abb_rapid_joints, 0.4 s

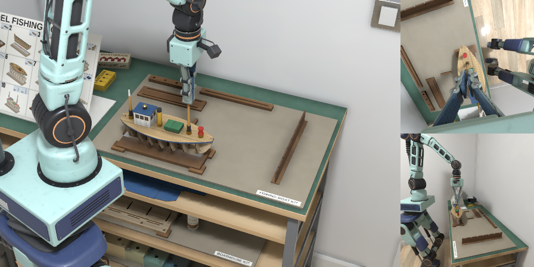R joints 23 7 16 123 -2 50 67, 396 -53 1028, 1 0 -100, -96 -29 -1, 4. Torso joints 378. Camera -630 -931 2017, 60 49 -64, 64 -77 0
MoveAbsJ [23.0,7.2,15.6,122.9,-2.4,49.9,67.0], vmax, fine, tool0;
g_MoveTo 4.2;
Set_torso [378.2];

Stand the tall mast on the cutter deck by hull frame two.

MoveAbsJ [23.0,7.3,15.6,123.0,-2.5,49.7,67.1], vmax, fine, tool0;
g_MoveTo 44.2;
